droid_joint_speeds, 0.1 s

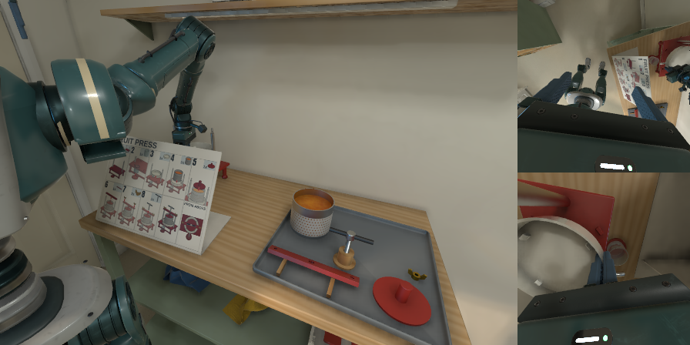R joints -39 127 -5 94 -52 45 133, 401 -491 135, -1 1 -100, -72 69 1, 2. L joints 150 -15 -131 45 -14 104 -134, 412 -66 553, 0 0 -100, 0 -100 0, 110. Torso joints 493. Base. Camera -474 -198 522, 71 -53 -45, -59 -81 2

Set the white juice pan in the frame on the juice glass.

[-0.03, 0.09, -0.05, 0.07, -0.06, -0.13, 0.12, 1.00, 0.00, 0.00, 0.00, 0.00, 0.00, 0.00, 0.00, 0.00, 0.000, 0.000, 0.000, 0.00]
